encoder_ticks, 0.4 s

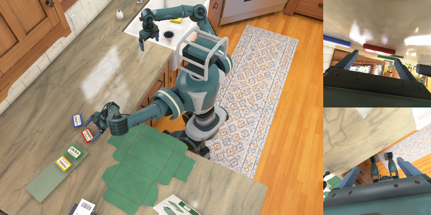R joints 133 9 -101 75 -48 98 -115, 417 5 266, 0 0 -100, 0 -100 0, 110. L joints -2 114 -30 126 39 -82 -48, 321 598 33, 16 84 -52, -98 19 0, 103. Torso joints 347. Base. Camera -508 760 1402, 40 -36 -84, -69 -72 -2
3562,2148,898,2904,1501,3160,741,110,2027,3349,1708,3478,2487,1114,1499,103,347,0,0,2048

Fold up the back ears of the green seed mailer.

3562,2148,898,2904,1501,3160,741,110,2120,3449,1702,3496,2592,1153,1431,103,347,0,0,2048
